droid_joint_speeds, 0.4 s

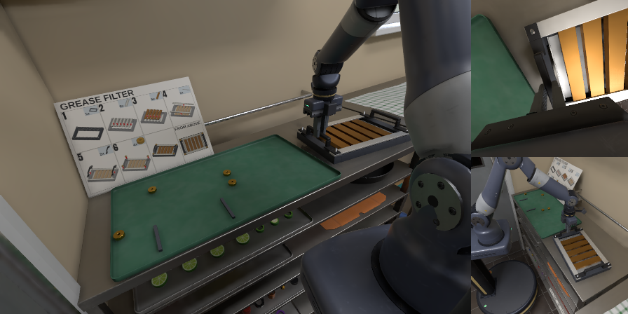R joints 8 43 82 0 55 -17, 543 -64 68, 1 0 -100, 16 -99 0, 13. Torso joints 532. Base. Camera -83 298 417, 85 -9 -52, -17 -98 -10

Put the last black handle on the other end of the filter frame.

[0.00, 0.00, 0.00, 0.00, 0.00, 0.00, 0.75, 0.000, 0.000, 0.000, 0.000]
